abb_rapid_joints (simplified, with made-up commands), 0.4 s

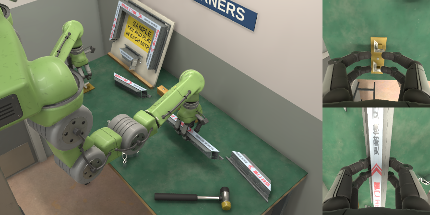R joints -9 9 56 35 137 123 -35, 579 -123 87, 1 0 -100, -100 -1 -1, 14, tips 19 -14 146, 18 16 146, -18 16 146, -18 -15 146. L joints 36 -4 57 50 46 -128 100, 446 463 67, 0 0 -100, 1 -100 0, 20, tips 18 18 131, 18 -18 130, -18 -18 130, -18 18 130. Torso joints 794. Base. Camera -118 -808 1119, 47 57 -68, 77 -63 0
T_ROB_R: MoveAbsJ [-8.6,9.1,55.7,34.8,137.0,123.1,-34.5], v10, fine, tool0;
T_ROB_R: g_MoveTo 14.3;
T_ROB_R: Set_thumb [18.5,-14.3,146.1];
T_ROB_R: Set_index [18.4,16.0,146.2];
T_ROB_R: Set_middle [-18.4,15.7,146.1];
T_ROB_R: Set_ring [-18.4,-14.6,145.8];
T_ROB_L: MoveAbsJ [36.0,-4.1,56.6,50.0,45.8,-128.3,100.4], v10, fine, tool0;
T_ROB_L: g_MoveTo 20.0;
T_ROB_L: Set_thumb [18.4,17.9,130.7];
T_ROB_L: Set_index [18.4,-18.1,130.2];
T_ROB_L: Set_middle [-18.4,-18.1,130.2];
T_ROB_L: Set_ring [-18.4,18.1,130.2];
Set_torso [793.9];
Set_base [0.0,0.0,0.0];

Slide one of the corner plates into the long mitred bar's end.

T_ROB_R: MoveAbsJ [-8.7,10.3,49.6,35.5,140.7,116.8,-30.8], v100, fine, tool0;
T_ROB_R: g_MoveTo 0.0;
T_ROB_R: Set_thumb [18.4,11.7,131.7];
T_ROB_R: Set_index [18.4,-21.9,123.6];
T_ROB_R: Set_middle [-18.4,-21.8,124.0];
T_ROB_R: Set_ring [-18.4,20.8,124.4];
T_ROB_L: MoveAbsJ [36.1,-2.9,51.9,49.8,42.1,-122.3,96.6], v80, fine, tool0;
T_ROB_L: g_MoveTo 20.3;
T_ROB_L: Set_thumb [18.4,18.2,130.0];
T_ROB_L: Set_index [18.4,-18.6,130.5];
T_ROB_L: Set_middle [-18.4,-18.6,130.5];
T_ROB_L: Set_ring [-18.4,18.6,130.5];
Set_base [-0.2,-0.1,0.0];
